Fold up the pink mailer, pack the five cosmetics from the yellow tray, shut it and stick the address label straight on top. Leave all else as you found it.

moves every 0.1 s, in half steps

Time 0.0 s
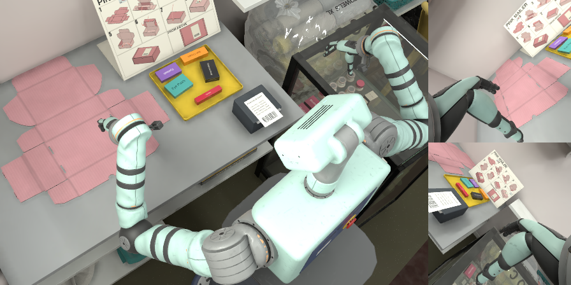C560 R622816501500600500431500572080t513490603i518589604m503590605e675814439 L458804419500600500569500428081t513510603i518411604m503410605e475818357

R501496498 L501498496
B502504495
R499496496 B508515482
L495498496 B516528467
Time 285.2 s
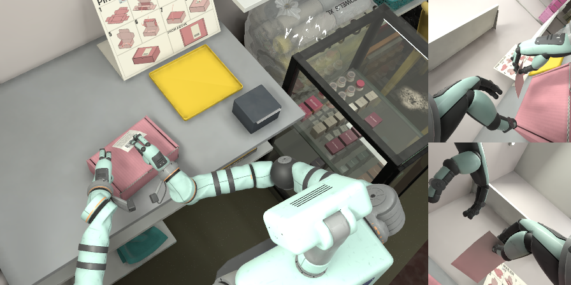C560 R468827430433534566475406524000t512538602i517544605m503547604e576822406 L451827409494587550510550414054t512494604i518427605m504428605e453820297

hold
hold
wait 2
R504496501
hold
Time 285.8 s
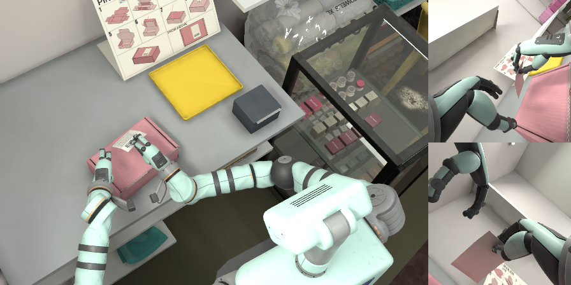C560 R468827430433535566475406524000t512538602i517544605m503547604e576822407 L451827409494587550510550414054t512494604i518427605m504428605e453820297

Rt505517492
hold
hold
R500508500499504504500 L501498504501496490500t500494500i500507500m500506500
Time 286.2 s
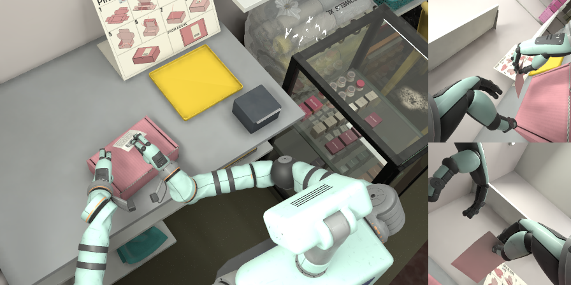C560 R468827430433534566476406524000t512538603i517544605m503546604e576821407 L451827409495587550511550414053t512494604i518427605m504428605e453820297

R497518501496508505500e479498479 L496500511500492479500t500488500i500512500m500511500
R495530503494510505500e468492473 L492502520502486467500t500487500i500513500m500512500
R493536502494512505500e465492464 L488506526501482456500t500489500i500512500m500512500
R498534499495508503500e473496471 L487508527502480454500t500490500i500511500m500512500
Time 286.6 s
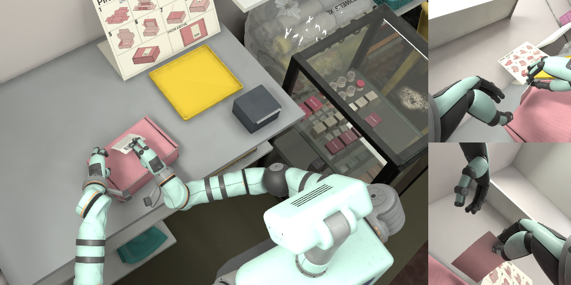C560 R466835431437534570481406529000t512538603i517544605m503546604e570821401 L448829414513585551534544417026t513481605i518442605m504442605e455822301

R506528495496504501500e487496488 L487506527502480454500t500490500i500511500m500511500
R511524491495502496500e496498499 L491506529502482454500t500491500i500504500m500505500
R514522488494500494500e503498505 L494508532503482457500t500496500i499504500m500504500
R514520488494500494500e505498506 L507514538502486467500t500498499
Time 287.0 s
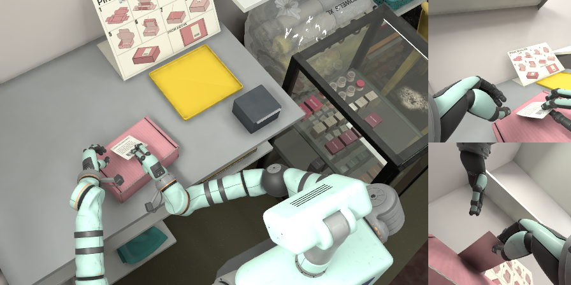C560 R468841429438538569479408533000t512538603i517544605m503546604e570821400 L447831422534576555558530424010t513472605i518449605m504450605e457826309

R514520488495500494500e504502501 L524522545500490481500t501487495i499510497m500506498
R514522490495500496500 L536530553500494492500t500497499i500502499m500501499
R511522491 L544532555t501488496i500507497m500504498
R509520492 L544536547t502483493i500510496m500505498
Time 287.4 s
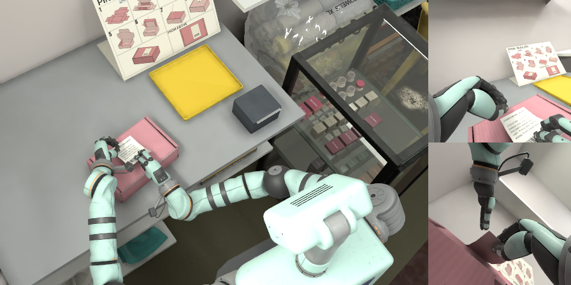C560 R470847427439542568477409535000t512538603i517544605m503546604e571822400 L454839433537574556562526426000t513464602i517455603m504454604e463830319

R509518492 L541538538t502482491i499511495m500506497
R506512495 L530530524t500508503i500496502m500496502
R503502497501500498500 L522520511
L511508504t500510503i501496502
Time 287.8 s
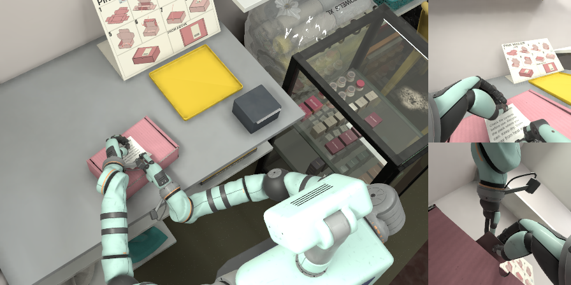C560 R471849426440542568477409535000t512538603i517544605m503546604e571824398 L460845438537574556562526426003t513467604i517452605m504452605e469834324

R503496499 L506500500t500505502
Li500499500
hold
hold
hold
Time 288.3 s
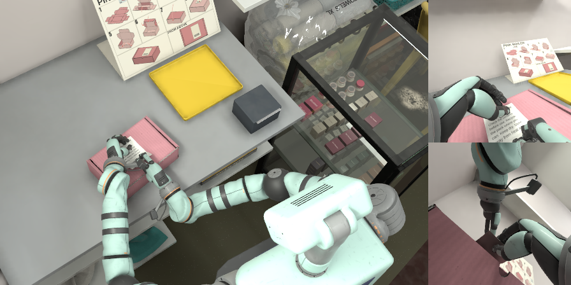C560 R471849426440542568476410535000t512538603i517544605m503546604e571824398 L460846438537574556562526426007t512470605i518451605m504451605e469834324

L501496498
hold
hold
hold
L504504495
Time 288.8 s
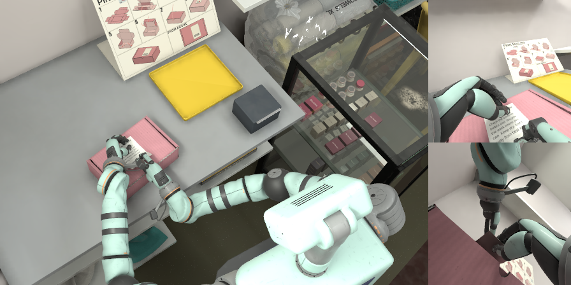C560 R471849426440542568476410535000t512538603i517544605m503546604e571824398 L460846438537574556562526426007t512470605i518451605m504451605e469834324

L505514491
R503498499 L507522492
Rt503513494i499488494m501495497 L506526494
R502498501t501504498i500496498m500498499 L506522495
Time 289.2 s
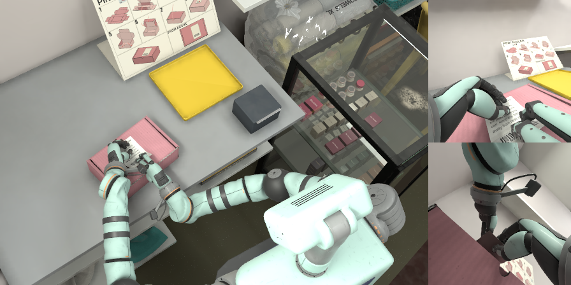C560 R471850426440542568476410535000t512538603i517544605m503546604e571824398 L460850437537574557562526426006t513469605i518451605m504451605e470836322

R502496501t500499500i501500500m500501500 L505520497t499501500
R501494503i501501500m500501500 L504520499m499501500
R501490504t501498500i501502500m500502500 Lt498504500m499502500
R498490506t500498500i500503500m500503500
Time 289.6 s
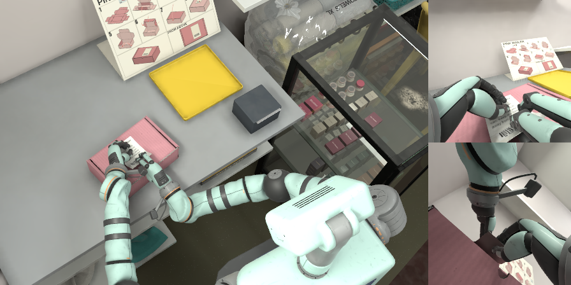C560 R471849426440542568477409535000t512535603i517546605m503548604e570823398 L461851436536573558562528426005t514467604i518451605m504449605e470836322

R498490506t500493500i500506500m500506500 Lt497505501m499503500
R499490504t500491501i500506501m500505501 Lt498503501i500501500m499500501
Rt501490501 Lt499494498i500505498m499502499
Rt501492501i501503500 Lt500486495i499510496m499504499
